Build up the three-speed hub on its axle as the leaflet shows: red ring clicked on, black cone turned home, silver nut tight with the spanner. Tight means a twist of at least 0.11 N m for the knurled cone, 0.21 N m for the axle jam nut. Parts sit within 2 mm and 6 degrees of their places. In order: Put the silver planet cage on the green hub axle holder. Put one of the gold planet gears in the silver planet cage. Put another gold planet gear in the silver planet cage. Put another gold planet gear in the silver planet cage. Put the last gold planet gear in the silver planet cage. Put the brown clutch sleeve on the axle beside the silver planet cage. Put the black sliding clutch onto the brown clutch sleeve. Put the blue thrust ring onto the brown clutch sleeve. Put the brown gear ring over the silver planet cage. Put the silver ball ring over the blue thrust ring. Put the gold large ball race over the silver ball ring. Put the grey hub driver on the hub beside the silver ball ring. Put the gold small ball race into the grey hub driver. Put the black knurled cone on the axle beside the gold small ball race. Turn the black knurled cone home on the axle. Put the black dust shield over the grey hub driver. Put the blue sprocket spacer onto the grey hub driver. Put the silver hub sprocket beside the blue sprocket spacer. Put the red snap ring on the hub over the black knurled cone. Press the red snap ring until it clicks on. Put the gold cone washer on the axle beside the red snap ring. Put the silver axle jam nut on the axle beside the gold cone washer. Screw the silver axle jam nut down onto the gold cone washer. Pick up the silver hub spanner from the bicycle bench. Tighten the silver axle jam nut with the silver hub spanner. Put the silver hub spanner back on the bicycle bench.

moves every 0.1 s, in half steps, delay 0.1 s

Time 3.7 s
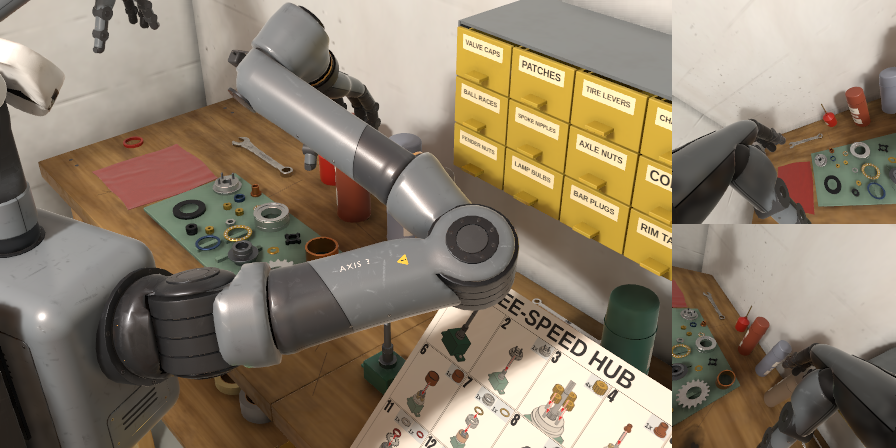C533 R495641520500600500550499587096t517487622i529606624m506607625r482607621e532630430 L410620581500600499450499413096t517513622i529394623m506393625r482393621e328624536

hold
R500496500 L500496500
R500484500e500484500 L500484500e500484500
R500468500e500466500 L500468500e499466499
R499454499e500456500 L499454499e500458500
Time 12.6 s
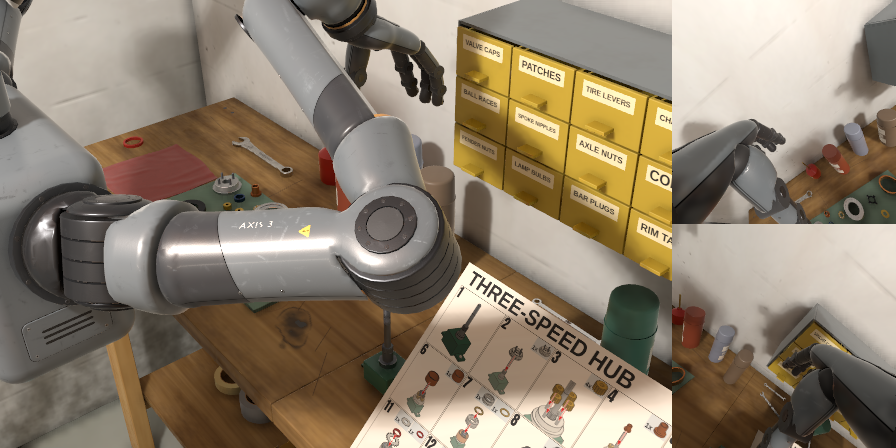C533 R513615496500600501580499560096t517487622i529606623m506607625r482607621e511604399 L459594585499600500420499440096t517513622i529394623m506393625r482393621e365598577

hold
hold
hold
hold
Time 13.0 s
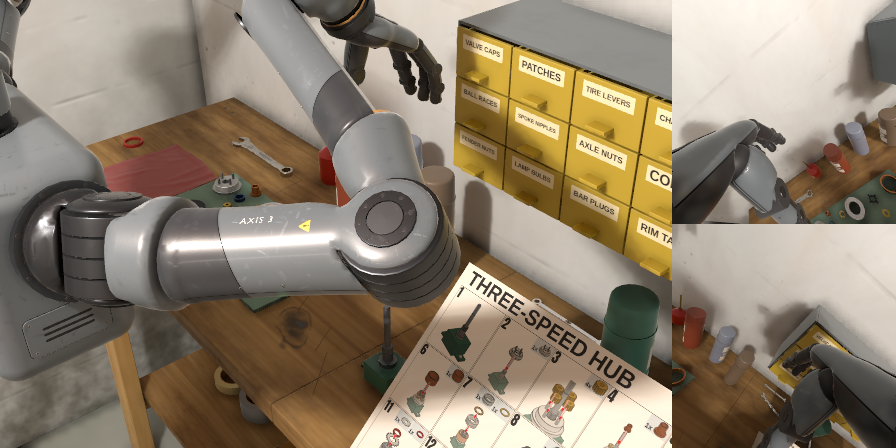C533 R512615498501600500580499560096t517487622i529606623m506607625r482607621e511604400 L458594586499600499421499439096t517513622i529394623m506393625r482393621e365598576

hold
hold
hold
hold
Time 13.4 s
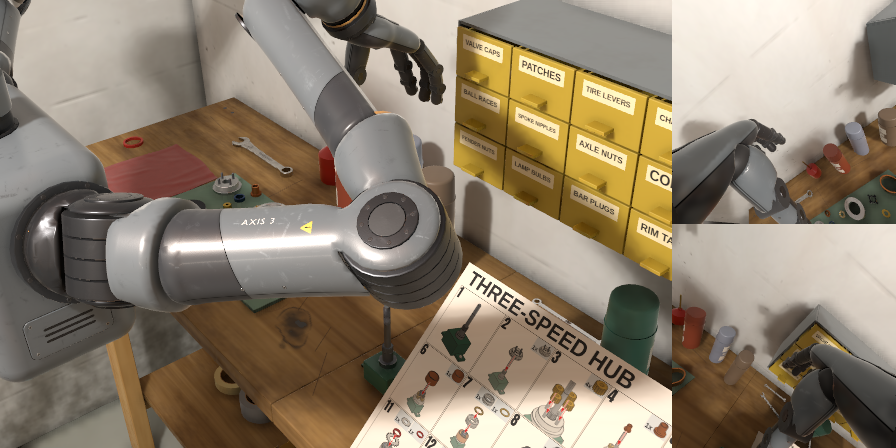C533 R512615497500600500580500560096t517487622i529606623m506607625r482607621e511604400 L458594586499600499421499439096t517513622i529394623m506393625r482393621e364598576

hold
Lr500504501
Lr502523500
Lr505557482
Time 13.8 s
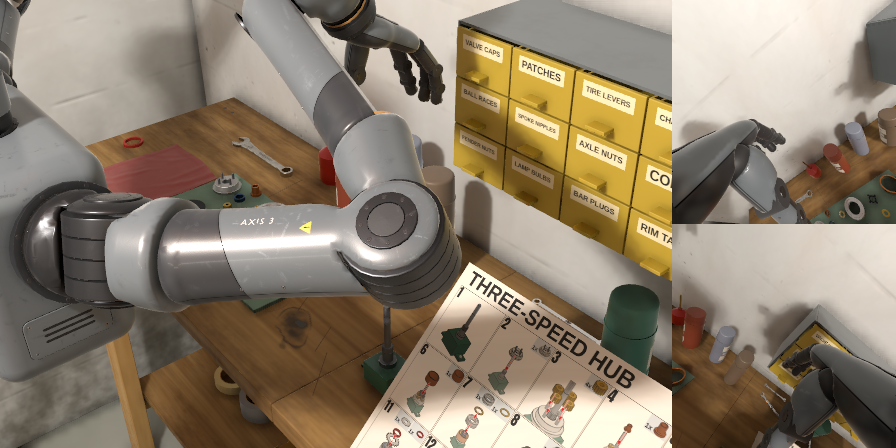C533 R512615497500600500580499560096t517487622i529606623m506607625r482607621e511604400 L458594586499600499421499439096t517513622i529394623m506393625r482395622e364598576

Lr505561457
Lr503541450
hold
Lr500502486
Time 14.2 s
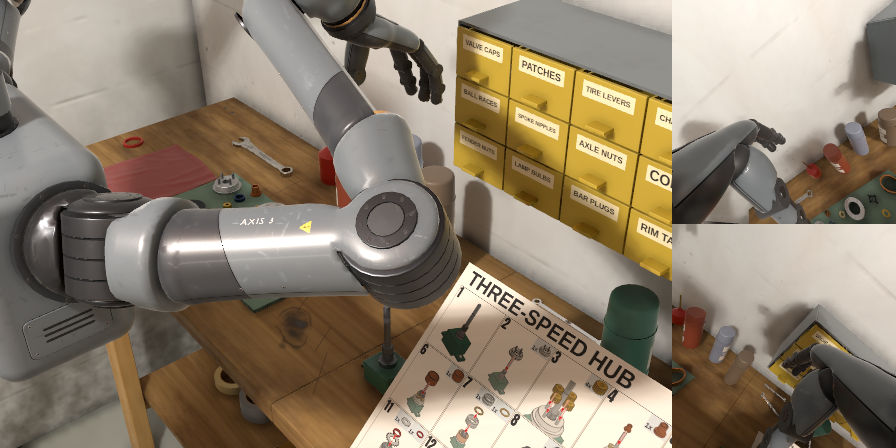C533 R512615497501600500580499560096t517487622i529606623m506607625r482607621e511604400 L458594586499600499420499439096t517513622i529394623m506393625r487460577e365598577

Lr500500494
Lr500499496
Re507524516
Re511542528
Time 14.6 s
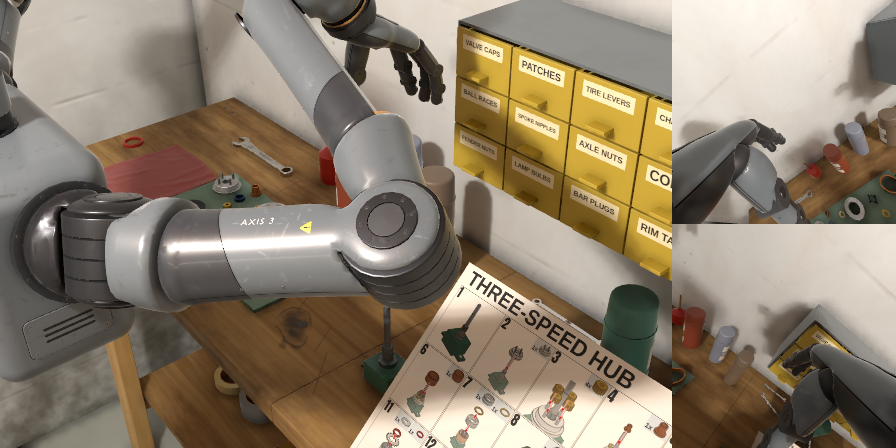C533 R512615497501600500580499560096t517487622i529606623m506607625r482607621e511604400 L458594586499600499420499439096t517513622i529394623m506393625r487460568e365598577

Re511550534
R501500499501498499500t500502501i500498501m500498500r500498500e509550528 L500502500t500498501i500502501m500502500
R510500482508492494500t500507502i499493501m500492500r501492500e497534475 L496516504500504500500t500493502i499507501m500508500
R520500463518486490500t500511501i499489501m500488500r501488500e480520418 L492534511500510500500t500489502i499511501m500512500
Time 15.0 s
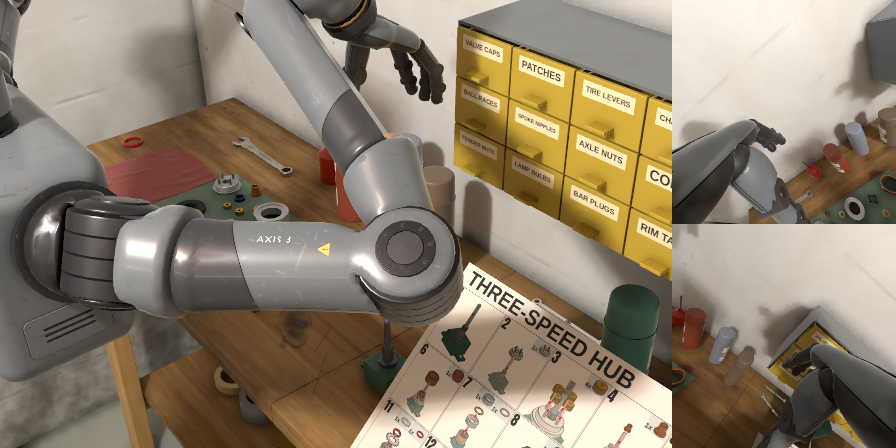C533 R513615497501600502579498562096t517488622i529605624m506606625r482606621e514614406 L458595587499600499420499440096t517512622i529395624m506394625r487459567e364598576

R525500449523482486500t500510501i499488500m500488500r501489500 L486554514500516500500t500490501i499512500m500512500
R524500445524480484500t500512500i499488500m500488500r501488500 L482574518500520500500t500488500i499511500m500512500
R525502449525480486500t500512500i499488500m500488500r501488500e452566412 L480586526501524499500t500491500i500505500m500505500
R527506453525480486500t500512500i499488500m500488500r501488500e452596441 L480592531500524500500t500496500i500505500m500505500
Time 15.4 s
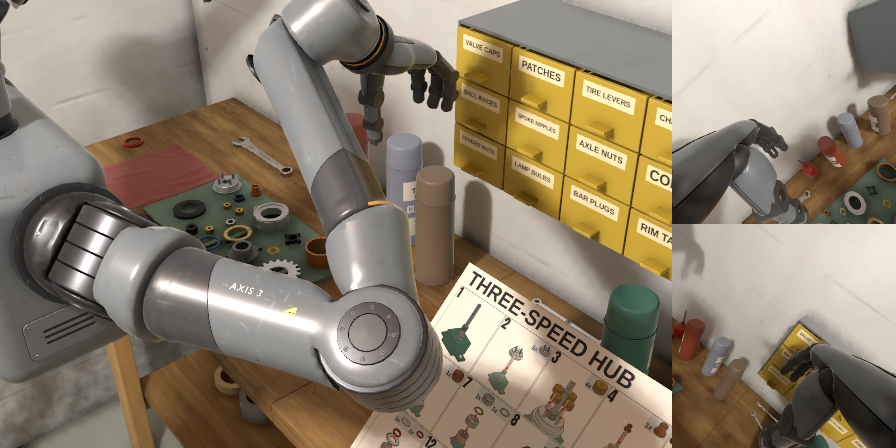C533 R519615486511597520568478570072t517502624i527589625m506591625r483591621e506620385 L455608590499600499413499451072t517498624i528410625m506409625r487459567e355601575

R531508452524480484500t500512500i499488500m500488500r501488500 L479594533500524500500t500499500i500501500m500501500
R532510448524480484500t500511500i499488500m500488500r501488500e435600455 L480596531500526500500t500495500i500503500m500503500r500500499
R532512445525480486500t500510500i499488500m500488500r501488500e423572444 L479596530500526500500t500498500i500501500
R531512443525480486500t500509500i499488500m500488500r501488500e422570456 L479596530501526499500t500496500i500503500m500503500
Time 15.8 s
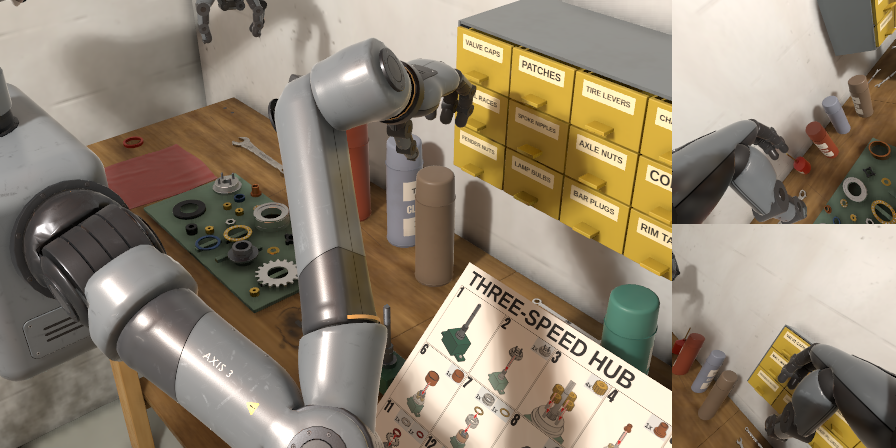C533 R525616476517590540553457573043t517516624i526574625m506576625r485576621e494642374 L451629597499600499405499469065t517494624i527413625m506412625r487459567e343599569

R531514446525480486500t500509500i499488500m500488500r501488500e429582483 L477596531501526499500t500501500i500500501m500501500
R532516450527478484500t500510500i499494500m500495500r500494500 L479596533500524500500i500499500
R534520452525478483500t500510500i500496500m500494500r500495500 L480598534500524500500i500499500
R532522450525480483500t500502499i500497499m500498499 L480598531500526500500
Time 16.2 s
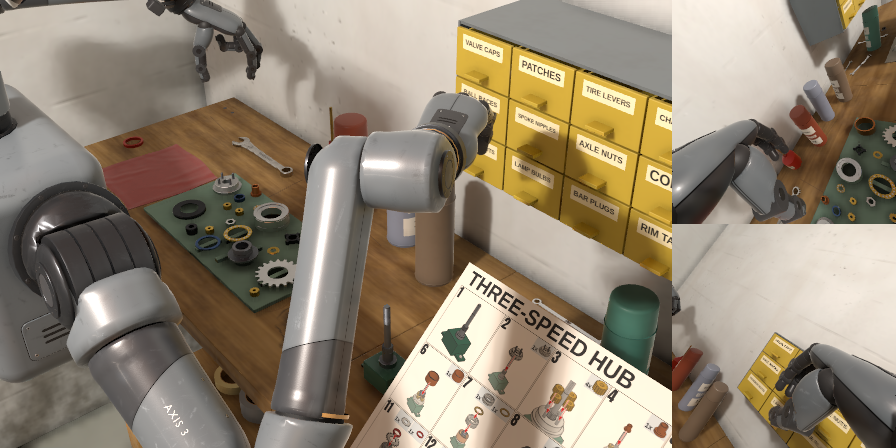C533 R532619465520577560534437569020t517527624i525563625m506564625r486564621e478659369 L446651604500600500401500488064t517493624i527413625m506413625r487459566e340599568

R528524455525480486500t500500499i500499500m500499500r500499500 L479596530500526500500
R525528458525478486500t500501500i500499500m500499500r500499500 L479596530500526500500
R523534463521480484500t500508499i500497499m500498500 L477596531500526500500
R521542470517486489500t501514497i499493498m500496499 L479598533501526501500
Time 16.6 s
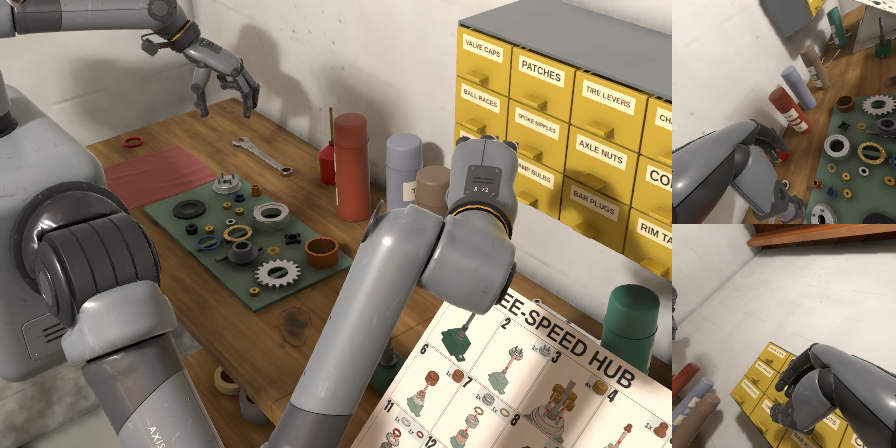C533 R538624455518561577516421559016t517529623i525561625m506562625r486562621e468672376 L442672611500600499400500508064t517494624i527413625m506413625r487459566e342608571

R517552477508492494500t500501500i500501500m500499500 L480594531501526501500e524556515
R513560482503496497500m500501500 L480592528501526499500
R507564487t499494502 L485580521501520499500
R503568494 L487572513501512501500
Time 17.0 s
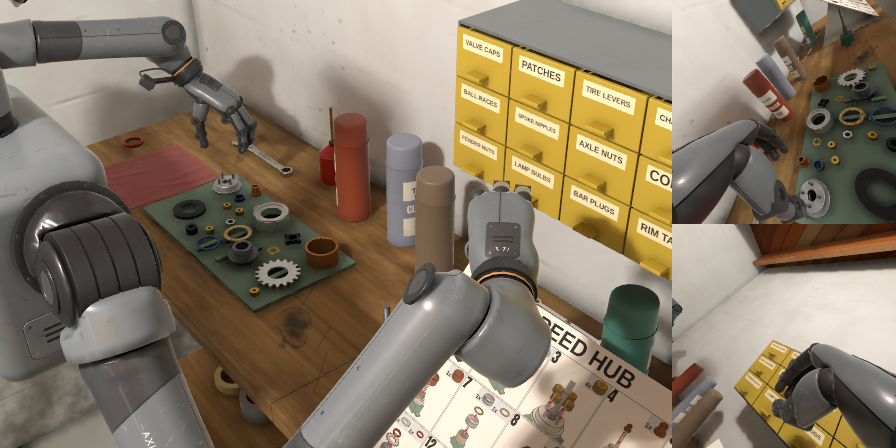C533 R541636451516556582509417555010t517534623i525560624m506561624r486561621e463679381 L437693617500600499404501527064t517494624i527413625m506413625r487459566e347621574

R499568499 L494554509
R501568499 L500538503
R501566499 L500520500
R501564499 L499508499
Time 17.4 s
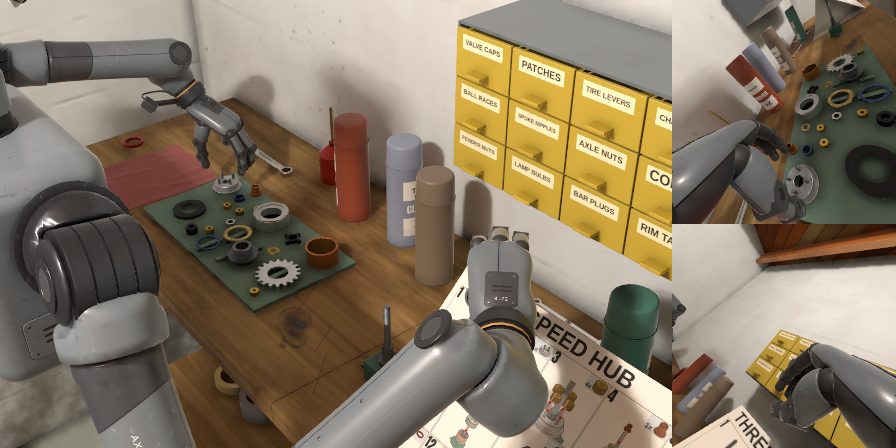C533 R541651450516556581509417555013t517532624i525561624m506561624r486561621e456682384 L436704619500600500405500530064t517494624i527413625m506413625r487459566e350629574

R500550500
R500532500
R500516500
hold
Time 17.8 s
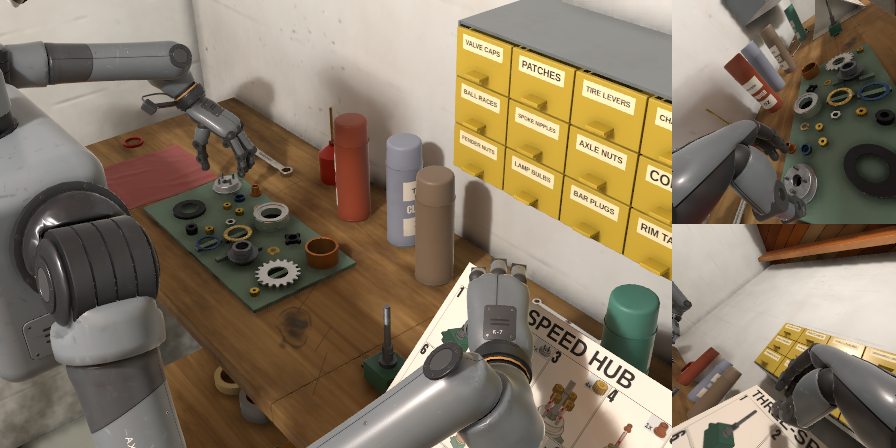C533 R541661450516556581509417555013t517532624i525561624m506561624r486561621e452684386 L436704619500600500405500530064t517494624i527413625m506413625r487459566e350629574

hold
R499500499
hold
hold
L499516501
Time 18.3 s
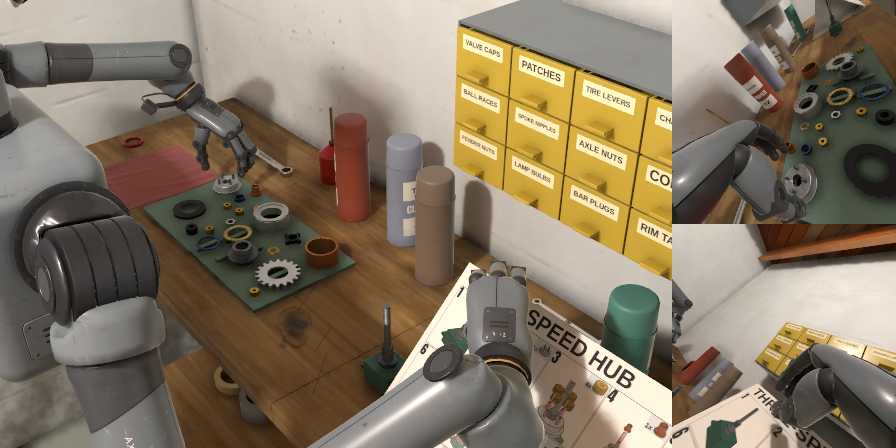C533 R541662450516556581509417556013t517532624i525561624m506561624r486561621e452685386 L436704619500600500405500530064t517494624i527413625m506413625r487459566e350629574

L499534501
L500540500
L501534501
L500526500
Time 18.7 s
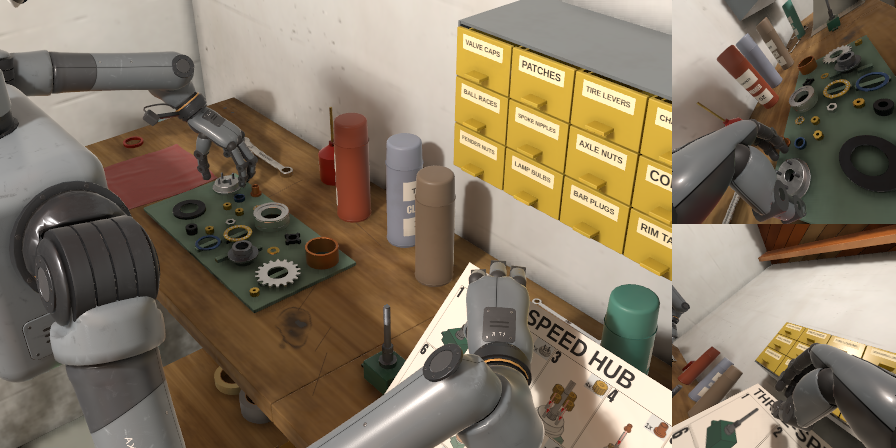C533 R541661450516556581509417556013t517532624i525561624m506561624r486561621e452685386 L436711619500600500405500530064t517494624i527413625m506413625r487459566e351633574

L501516499
L501508499
Lm500499500
L500504500
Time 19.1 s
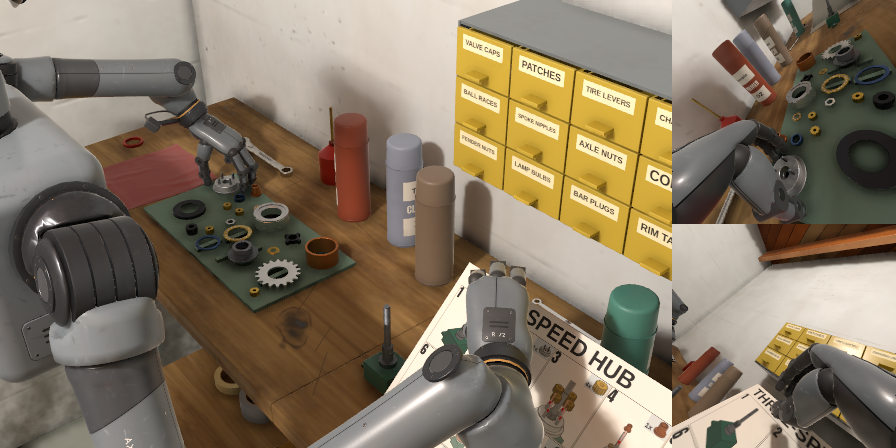C533 R540661450516556581509417555013t517532624i525561624m506561624r486561621e452684386 L436713619500600500405500530064t517494624i527413625m506414624r487459566e352635574

hold
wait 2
L500498500
L500492500t500498500i500502500m500502501
L500490500t500496500i500504500m500505500
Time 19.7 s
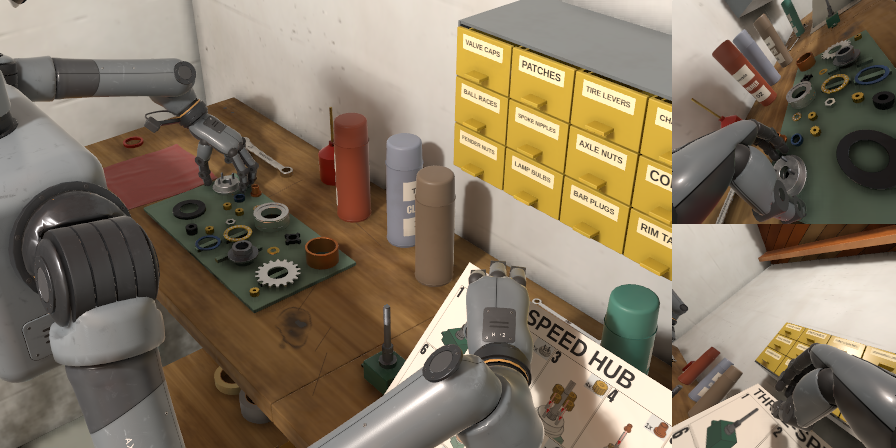C533 R541661450516556581509417555013t517532624i525561624m506561624r486561621e452685386 L436713619500600500405500530064t517494624i527413625m506413624r487459566e352635574

hold
Lt500496500i500505500m500505500
Lt500496500i500505500m500505500
Li500505500m500505500
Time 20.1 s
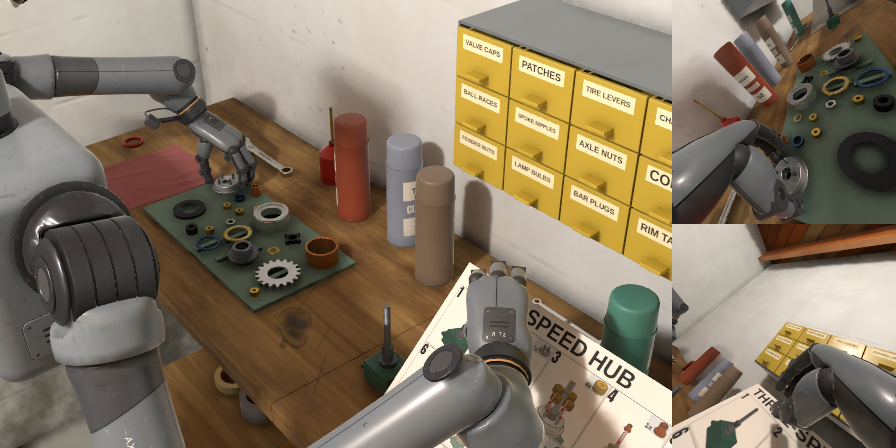C533 R541661450516556581509417555013t517532624i525561624m506561624r486561621e452685386 L436712619500600500405500530056t517490624i527417625m506418625r487459566e352634574

Lt500496500i500505500m500505500
Lt500496500i500505500m500505500
Lt500496500i500505500m500505500
Lt500496500i499505500m500500499
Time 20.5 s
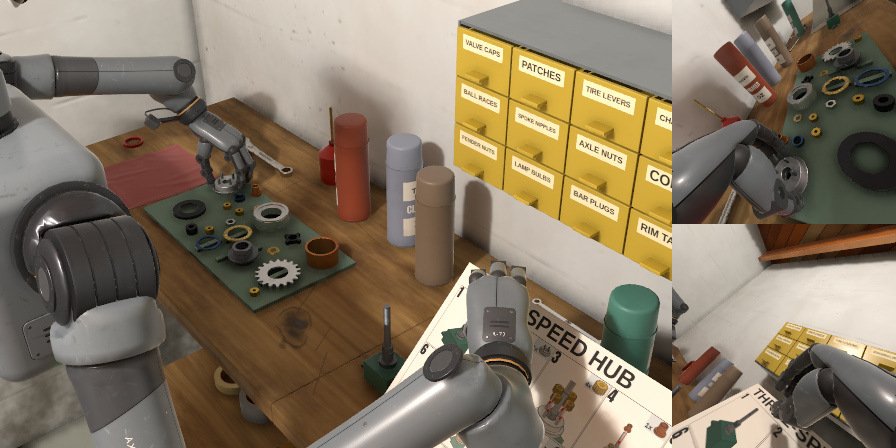C533 R541661450516556581509417556013t517532624i525561624m506561624r486561621e452685386 L436712619500600500405500530046t517486624i526424625m506423625r487459566e352634574

Lt499496500i499506500m500500499
Lt500498499i500501499m500502499
Lt500492499i500504499m500505500r500500499
Lt501486498i499507499m500508499r500500497
Lt501484497i499508498m500509498
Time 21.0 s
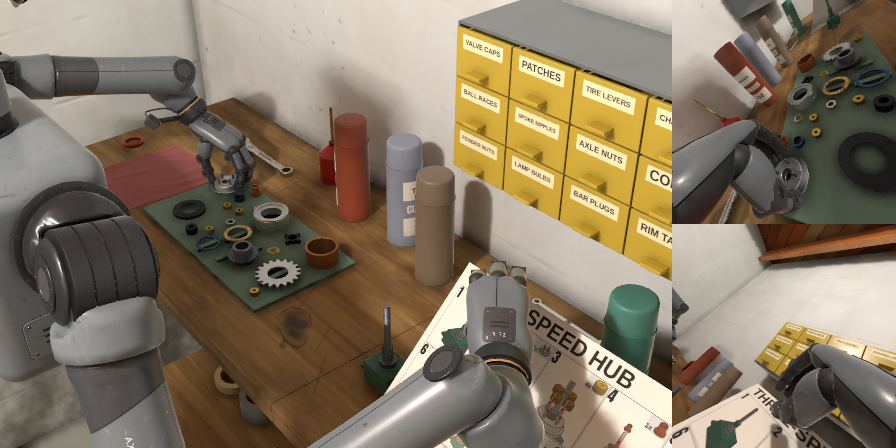C533 R541661450516556581509417556013t517532624i525561624m506561624r486561621e452685386 L436712619500600500405500530042t517484624i526426625m506424624r487459566e352634574

Lt501484497i499509498m500510497r500500497
Lm500511497r500500497
hold
Lt502484497r500500497
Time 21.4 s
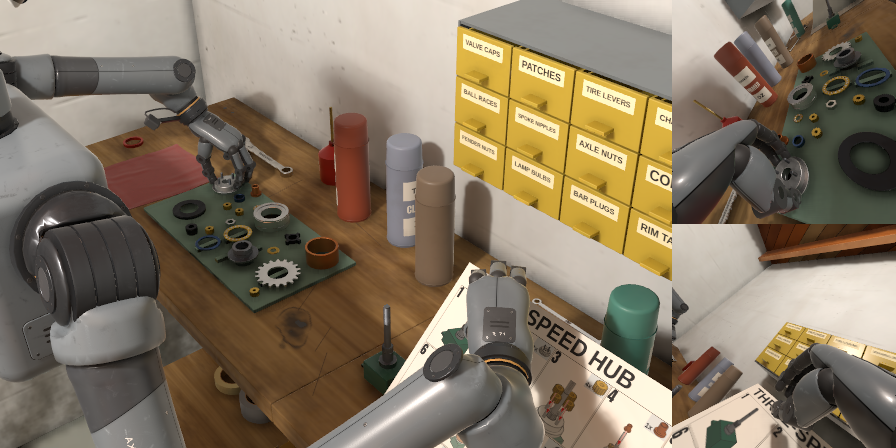C533 R541661450516556581509417556013t517532624i525561624m506561624r486561621e452685386 L436712619500600500405500530040t517482623i526427624m506425625r487459562e352634574

hold
Lr500499497
hold
L497500500
Lr500499498
